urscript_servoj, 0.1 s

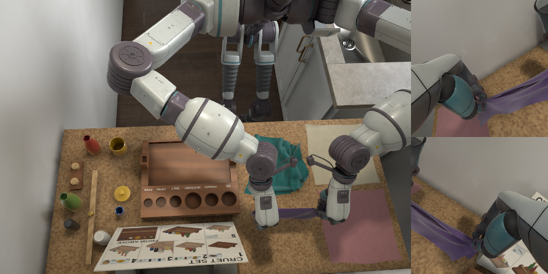R joints -42 143 68 103 69 -60 71, 806 -81 158, -1 1 -100, 100 6 -1, 0, tips 21 40 153, 30 57 153, 6 57 153. L joints 142 39 -117 106 68 -62 78, 797 118 163, 1 0 -100, -100 -5 -1, 0, tips 22 -43 153, 31 -60 154, 6 -58 153. Torso joints 438. Base. Camera 992 -303 1214, -40 4 -91, 3 100 3
servoj([-0.7386, 2.4942, 1.1831, 1.7938, 1.2076, -1.0537, 1.2389]) # right
rq_move(255) # right
set_thumb([0.021, 0.040, 0.153]) # right
set_index([0.030, 0.057, 0.153]) # right
set_middle([0.006, 0.057, 0.153]) # right
servoj([2.4807, 0.6783, -2.0476, 1.8435, 1.1902, -1.0761, 1.3542]) # left
rq_move(255) # left
set_thumb([0.022, -0.043, 0.153]) # left
set_index([0.031, -0.060, 0.154]) # left
set_middle([0.006, -0.058, 0.153]) # left
set_torso([0.438])
set_base([0.000, 0.000, 0.0000])

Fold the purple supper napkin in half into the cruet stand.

servoj([-0.7358, 2.4939, 1.1836, 1.7956, 1.2102, -1.0567, 1.2377]) # right
set_thumb([0.022, 0.052, 0.149]) # right
set_index([0.029, 0.051, 0.150]) # right
set_middle([0.006, 0.056, 0.152]) # right
servoj([2.4816, 0.6797, -2.0450, 1.8434, 1.1937, -1.0783, 1.3514]) # left
set_thumb([0.022, -0.054, 0.149]) # left
set_index([0.029, -0.051, 0.150]) # left
set_middle([0.006, -0.056, 0.152]) # left
